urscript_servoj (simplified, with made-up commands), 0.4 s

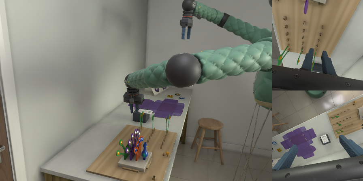R joints 115 42 -90 116 -67 96 -105, 633 -108 663, 0 0 -100, 0 100 0, 110. L joints 81 57 -100 100 92 -60 -39, 783 316 226, 6 -27 -96, 98 19 1, 22. Torso joints 860. Camera 198 1366 688, 46 -84 -26, -87 -49 3
right: servoj([1.9991, 0.7367, -1.5752, 2.0219, -1.1670, 1.6834, -1.8333])
right: rq_move(0)
left: servoj([1.4186, 1.0002, -1.7376, 1.7437, 1.6035, -1.0549, -0.6769])
left: rq_move(204)
set_torso([0.860])

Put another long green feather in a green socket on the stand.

right: servoj([2.0036, 0.7348, -1.5725, 2.0195, -1.1619, 1.6870, -1.8325])
left: servoj([1.4695, 0.7951, -1.8035, 1.6975, 1.4857, -1.1545, -0.4561])
set_torso([0.856])
